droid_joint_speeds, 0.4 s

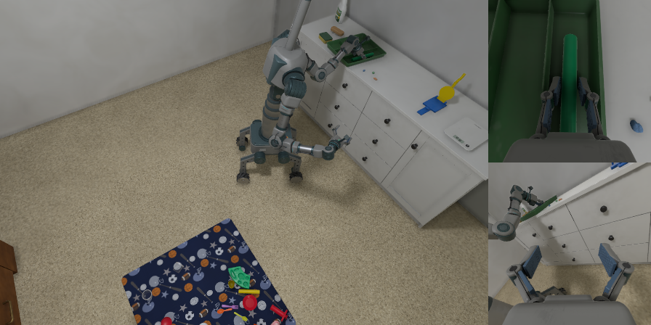R joints -7 13 36 114 104 -79 132, 398 -309 230, 62 78 -7, 69 -59 -43, 96. L joints 53 -12 31 93 -23 -82 166, 678 390 272, 63 25 -73, 36 -93 0, 31. Torso joints 214. Base. Camera -268 -1479 1608, 2 57 -82, 100 -3 1

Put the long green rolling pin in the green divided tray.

[0.00, 0.00, 0.00, 0.00, 0.00, 0.00, 0.00, 0.00, 0.10, 0.01, -0.06, 0.12, -0.05, -0.22, -0.02, 0.67, 0.001, 0.000, 0.000, 0.000]
